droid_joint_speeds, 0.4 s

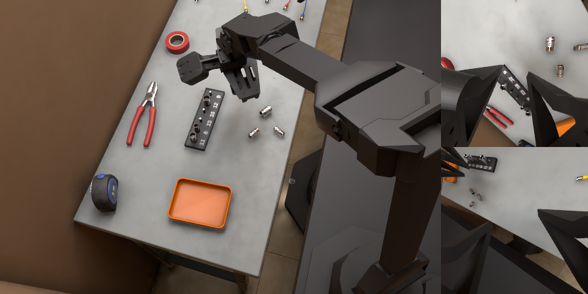R joints 54 3 116 10 26 -164, 313 -92 144, 27 51 -81, 56 -77 -30, 66. L joints 44 18 99 6 51 74, 383 140 95, 10 -21 -97, -54 81 -23, 36. Camera 235 586 735, 19 -40 -89, -95 -29 -8

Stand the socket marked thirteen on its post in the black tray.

[0.00, 0.00, 0.00, 0.00, 0.00, 0.00, 0.00, -0.38, 0.13, 0.24, 1.31, 0.32, -0.49, 0.45]
